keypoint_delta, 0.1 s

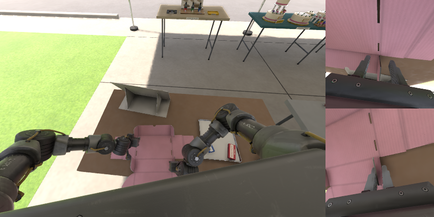R 73 782 153, -19 92 34, 98 19 3, 13. L -191 781 312, 10 84 53, -99 2 16, 49. Base. Head -10 54. Camera 1615, 0 81 59, 100 0 0

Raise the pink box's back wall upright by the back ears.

R504500504512502498487498497 L500500498494499502505499500 B500500500 E501500
